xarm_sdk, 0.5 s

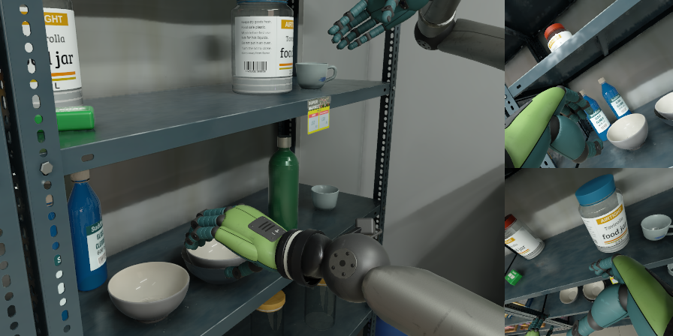R 403 45 499, 22 81 -54, 91 -37 -19, 96, tips 15 -12 123, 21 106 124, 4 106 125, -13 107 122, -28 104 102. L 471 378 182, 72 -11 -68, -68 0 -73, 43, tips 15 -18 124, 21 -76 125, 4 -76 125, -12 -77 122, -27 -79 109. Camera 121 846 474, 51 -81 -27, -85 -53 0
right.set_servo_cartesian([403.1, 45.5, 499.1, -161.1, -54.9, 51.9])
right.set_gripper_position(850)
right.move_thumb(14.9, -12.0, 123.1)
right.move_index(21.1, 105.6, 124.2)
right.move_middle(3.9, 106.3, 125.3)
right.move_ring(-12.6, 106.7, 121.6)
right.move_little(-28.2, 104.3, 102.2)
left.set_servo_cartesian([471.5, 378.5, 182.1, -133.0, -4.3, -94.9])
left.set_gripper_position(384)
left.move_thumb(15.3, -17.8, 124.1)
left.move_index(21.0, -76.3, 125.4)
left.move_middle(4.1, -76.1, 125.2)
left.move_ring(-12.4, -76.8, 121.7)
left.move_little(-27.3, -79.0, 109.0)

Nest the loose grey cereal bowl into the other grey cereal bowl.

right.set_servo_cartesian([403.2, 45.4, 499.1, -161.1, -54.9, 51.9])
left.set_servo_cartesian([475.9, 373.0, 167.1, -132.7, 0.5, -97.7])
left.move_thumb(15.4, -17.4, 124.2)
left.move_index(21.0, -76.4, 125.5)
left.move_middle(4.1, -75.8, 125.2)
left.move_ring(-12.5, -76.6, 121.6)
left.move_little(-27.3, -78.8, 109.0)
